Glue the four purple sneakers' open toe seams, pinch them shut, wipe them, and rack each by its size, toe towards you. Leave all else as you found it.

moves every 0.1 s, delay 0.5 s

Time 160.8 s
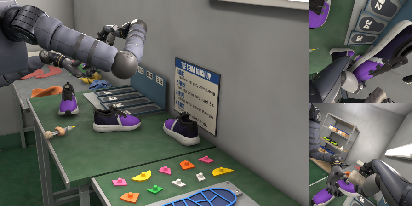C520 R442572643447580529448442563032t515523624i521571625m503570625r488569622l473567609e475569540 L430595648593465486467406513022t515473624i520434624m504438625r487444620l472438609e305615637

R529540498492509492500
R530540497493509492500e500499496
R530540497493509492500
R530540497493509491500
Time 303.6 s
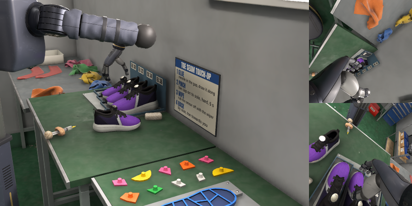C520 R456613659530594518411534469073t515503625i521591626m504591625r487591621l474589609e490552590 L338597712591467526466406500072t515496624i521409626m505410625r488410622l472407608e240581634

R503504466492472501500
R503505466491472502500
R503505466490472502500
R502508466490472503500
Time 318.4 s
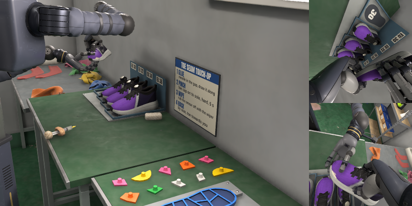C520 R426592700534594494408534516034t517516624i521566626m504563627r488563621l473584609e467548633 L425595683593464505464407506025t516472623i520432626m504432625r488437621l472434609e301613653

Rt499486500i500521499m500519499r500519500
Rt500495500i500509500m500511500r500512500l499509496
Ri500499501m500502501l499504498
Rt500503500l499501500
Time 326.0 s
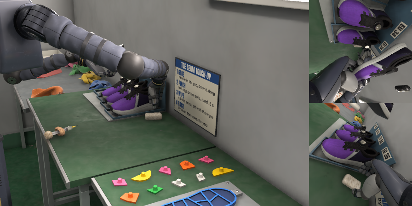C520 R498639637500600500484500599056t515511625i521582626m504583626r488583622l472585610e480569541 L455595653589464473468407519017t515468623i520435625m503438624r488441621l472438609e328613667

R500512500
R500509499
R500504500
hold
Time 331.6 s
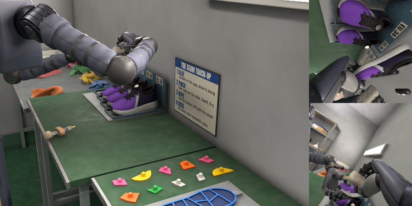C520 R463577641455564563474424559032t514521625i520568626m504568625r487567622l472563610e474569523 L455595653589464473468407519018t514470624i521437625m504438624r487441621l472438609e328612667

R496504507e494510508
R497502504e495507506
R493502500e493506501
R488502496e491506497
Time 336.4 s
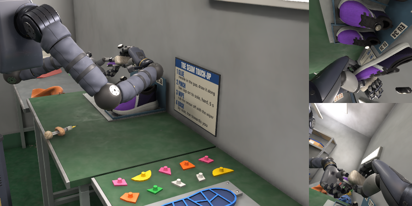C520 R464589648440543568484411543032t517522625i521569626m504569625r488568621l472564610e460597540 L455595653589464473468407518017t515469623i521436625m505437624r487441621l472438609e328612667

R504502506500498501500
R511501513500498500500
R515501516499498500500 Lt499475490r500503499
R514501515
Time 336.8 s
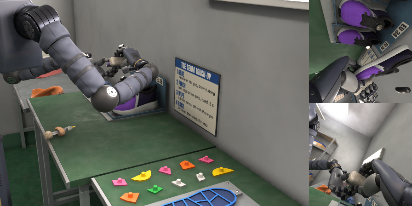C520 R458589642440544567483411543032t514522624i521569626m504569625r488569621l472564610e458596534 L454596652589464472469407519017t515469623i521436625m504437624r487441621l472438609e328612667

R510500511499499501500
R502500503499499500500
R493501494500499500500t499529491m500491498
R486502487500499500500e497500484
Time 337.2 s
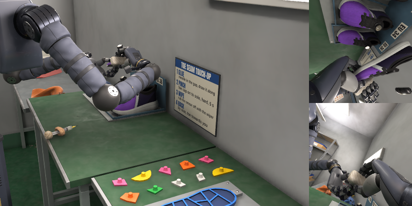C520 R461589645438544565482411542032t516523625i521570626m504569625r488568621l472564610e459596537 L455596653589464473468407518017t515468623i521436625m505437625r487441621l472438609e328612667

R482502484500498500500
R484502485
R488502488499498501500t504528491r500495499
R495500492
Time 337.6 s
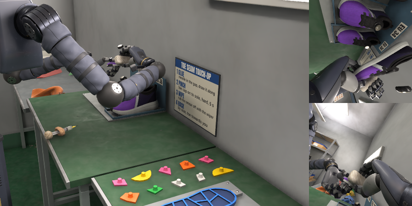C520 R464589648436544563482412543032t517522625i521570626m504569625r488568621l472564610e461596543 L455595653589464473468407519017t516469623i521436625m505437624r487442621l472438609e328612667

R503498495499499500500t506528491m501489496
R509492497498501498500
R511484498496503496500
R508473498492505492500
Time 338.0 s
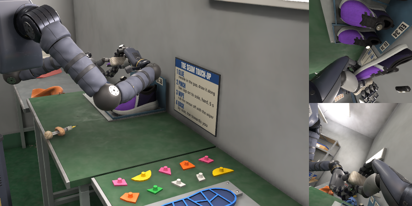C520 R459589642436544563481411542032t512523624i521569626m504570626r488570621l472564610e460596536 L454596652589464472469407519017t516469623i521436625m504437624r487442620l472438609e328613667

R503467499489507488500e522465481
R501470500490508488500
R500477500493506491500t500529491m500491498
R500488500496503495500
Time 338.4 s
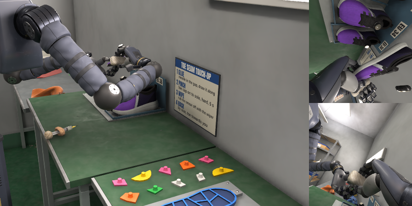C520 R461587640436546562480413544032t516522625i521569626m504569625r488568621l472564610e460594534 L455595653589464473468407519017t516469623i521436625m505438624r487442621l472438609e328612667

hold
R500500500 Lt497475490i500518494r500501500
hold
hold
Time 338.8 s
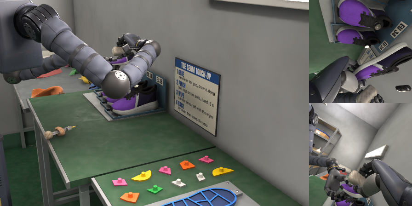C520 R463576640451564559472424558032t517522625i521569626m504569625r488568621l472564610e468582528 L455595653589464473468407519017t516469623i521436625m505438624r487442621l472438609e328612667

R502505500499501499500
R505512500496502498500
R510520499493502497500
R513527499492503496500 L500500500
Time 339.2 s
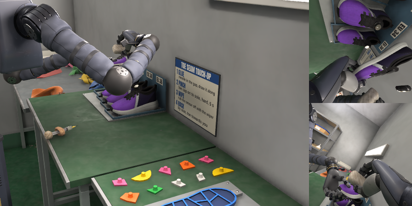C520 R463574640454567559471426561032t516522625i521569626m504569626r488568621l472564610e470579527 L455595653589464473468407519017t516469623i521436625m505438624r487442621l472438609e328612667

R517535500490505494500
R519541500487505493500e504494500
R521543499486505493500e505494503
R521544499487506493500e504497504
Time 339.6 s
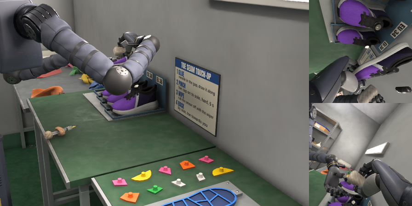C520 R465578640456570557470429564032t516522625i521569626m504569626r488568621l472564610e470578526 L455595653589464473468407519017t515469623i521436625m505438624r487442621l472438609e328612667

R520544500487506493500e503499507
R520543500487506493500
R520543500487506493500
R520544500487506493500
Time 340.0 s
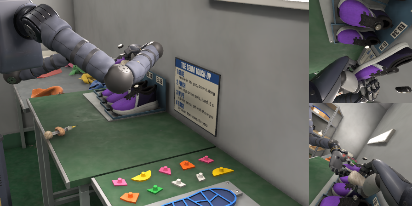C520 R473594639466582547469443576032t516522625i521569626m504569626r488568621l472564610e471577527 L455595653589464473468407519017t515469623i521436625m505438624r487442621l472438609e328612667

R521544500486505492500t499529491m500490497
R521544500487505492500
R520542500488505493500
R518541500488505494500
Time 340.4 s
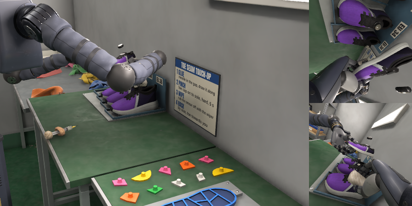C520 R482613639478592532472462588032t516522625i521569626m504569626r488568621l472564610e473576530 L455595653589464473468407519017t515469623i521436625m505438624r487442621l472438609e328612667

R514536500490504494500
R511531500493503495500
R506523500496502497500
R503516500498501499500e500502507
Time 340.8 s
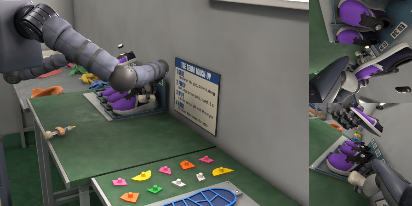C520 R491633638490598515476483596032t515522624i521569626m504569626r488568621l472564610e473579536 L455595653589464473468407519017t515469623i521436625m505438624r487442621l472438609e328612667

R501510500
R501506500
R499503500500500499500
hold
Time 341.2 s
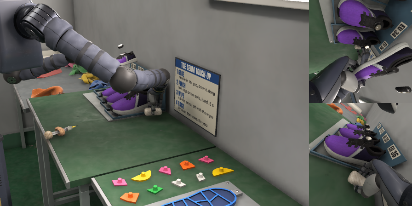C520 R498648638497600502480498598032t515522624i521569626m504569626r488568621l472564610e473582544 L455595653589464473468407519017t515469623i521436625m505438624r487442621l472438609e328612667

hold
hold
Rt500515497i500491498m501495499r500498500
Rt499500500i500499500m500499500r500499500
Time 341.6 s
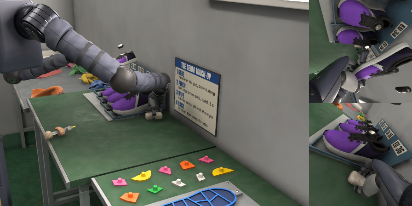C520 R498652638497600501481499598032t515522624i521569626m504569626r488568621l472564610e473583547 L455595653589464473468407519017t515469623i521436625m505438624r487442621l472438609e328612667

Rt500499500i500502500m500501500r500502500l500502500
Rt500498500i500503500m500503500r500503500l500503500
Rt500498500i500504500m500504500r500505500l500505500
Rt500494500i500507500m500509500r500508500l501510500
